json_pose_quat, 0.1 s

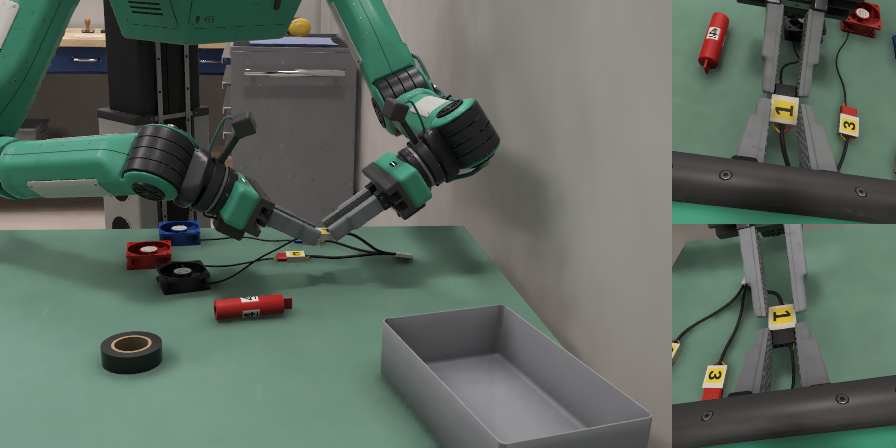R 492 -232 70, 48 74 -48, 84 -54 0, 20. L 514 -200 75, -48 -68 -56, -82 58 -1, 23. Base. Camera 1173 -978 394, -62 73 -30, 76 65 2
{"right": {"position": [0.492, -0.232, 0.070], "rotation": [0.245, -0.754, -0.412, -0.449], "gripper": 0.020}, "left": {"position": [0.514, -0.200, 0.075], "rotation": [0.416, 0.405, -0.784, 0.218], "gripper": 0.023}, "base": [0.000, 0.000, 0.000]}

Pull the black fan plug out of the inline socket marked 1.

{"right": {"position": [0.486, -0.235, 0.068], "rotation": [0.229, -0.770, -0.385, -0.453], "gripper": 0.000}, "left": {"position": [0.519, -0.193, 0.075], "rotation": [0.412, 0.406, -0.787, 0.214], "gripper": 0.000}}
